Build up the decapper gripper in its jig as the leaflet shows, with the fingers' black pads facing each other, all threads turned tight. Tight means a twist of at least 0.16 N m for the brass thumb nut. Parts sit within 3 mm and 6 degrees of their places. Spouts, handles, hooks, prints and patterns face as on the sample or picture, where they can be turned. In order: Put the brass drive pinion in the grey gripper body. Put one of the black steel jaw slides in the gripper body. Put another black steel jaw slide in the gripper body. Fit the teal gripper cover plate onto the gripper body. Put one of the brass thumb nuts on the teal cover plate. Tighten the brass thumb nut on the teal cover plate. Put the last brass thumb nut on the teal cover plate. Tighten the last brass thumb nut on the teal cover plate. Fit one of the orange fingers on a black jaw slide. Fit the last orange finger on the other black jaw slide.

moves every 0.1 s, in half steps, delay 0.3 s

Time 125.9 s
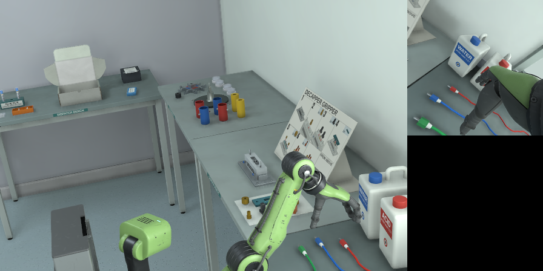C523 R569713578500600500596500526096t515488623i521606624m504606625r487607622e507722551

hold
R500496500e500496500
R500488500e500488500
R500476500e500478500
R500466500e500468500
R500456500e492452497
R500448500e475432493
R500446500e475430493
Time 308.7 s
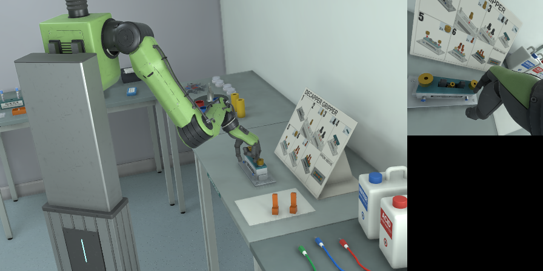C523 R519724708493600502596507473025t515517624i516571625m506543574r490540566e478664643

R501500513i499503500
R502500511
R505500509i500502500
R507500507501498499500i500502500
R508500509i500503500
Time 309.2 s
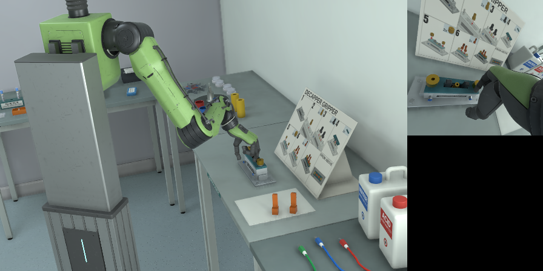C523 R518724711492600503596508473027t515517624i515574626m506543574r490540566e478665645

R509500508
R510502505
R511502503
R511500501
R511500498500502497500
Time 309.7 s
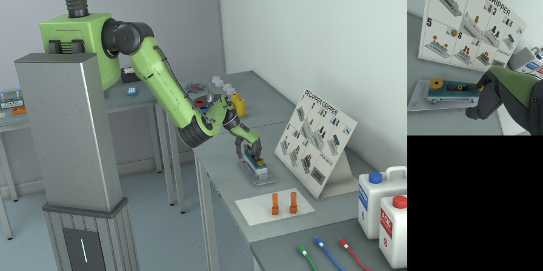C523 R520724713492600504596508474027t515517624i515575626m506543574r490540566e478665647

R513500496i499503499
R513500496499500499500
R512500495499500499500i499505500
R510500493i499504500
R509500492499500499500
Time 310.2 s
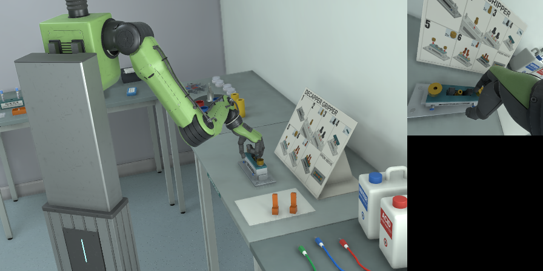C523 R523724714494600503596507473027t515517624i516575625m506543574r490540566e479665648

R508500491499500499500i499502500
R506500489
R505500490499502499500i499500501
R503500489i499498501
R502500487499500499500
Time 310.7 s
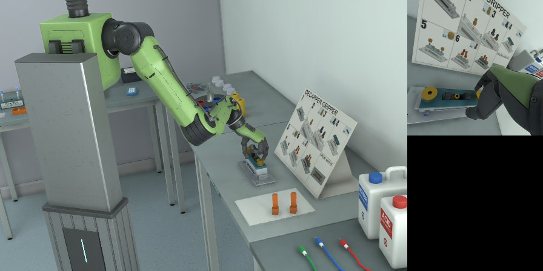C523 R526724713495600502596505473029t515517624i515579625m506543574r490540566e481664648

R501500489i500497500
R498500491i501496500
R495498491500500500500
R493498490
R493500490i501496499
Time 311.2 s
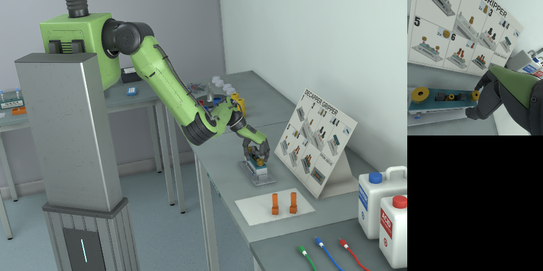C523 R527724709497600501596503473029t515517624i514579626m506543574r490540566e481663645

hold
R497498500500500500500i501495499
Ri500495499
hold
R503500503500496500500i500495500
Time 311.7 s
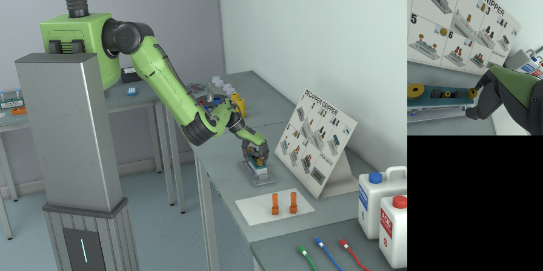C523 R526724707497600501596503473029t515517624i515578625m506543574r490540566e481662643

R518506505499486499500
R528508507495476497500i501495500
R519506507493470498500i501498500
R507502505492470500500t500505500i500496500
R500500503492470500500i500497500
R499498501490470498500t500505500
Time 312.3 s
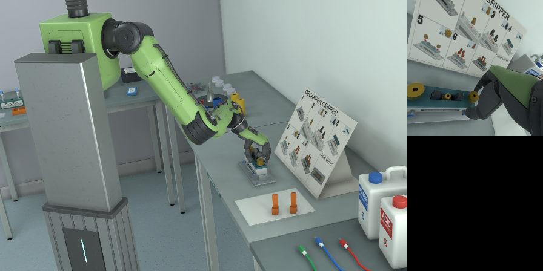C523 R529725708498600499598502482027t515517624i515574625m506543574r490540566e482661643

R497498500489470499500t500505499i500496499
R499500501490474498500t499500500i499500500
R500502503496486498500t500504499i500496499
R499500501500496500500t500499500i500502500
hold
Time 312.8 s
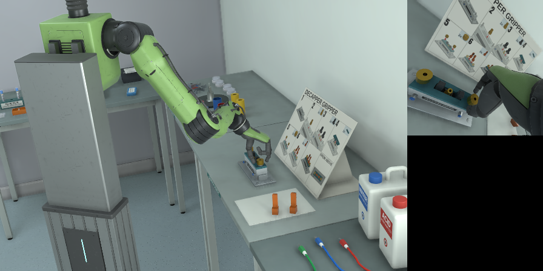C523 R530725708500599489599501511019t516523624i516570625m506543574r490540566e483660641

R500500500500500500500t500503501i500498501
Ri500498501
Rt500504500i500497500
Ri500495500
Rt500501500
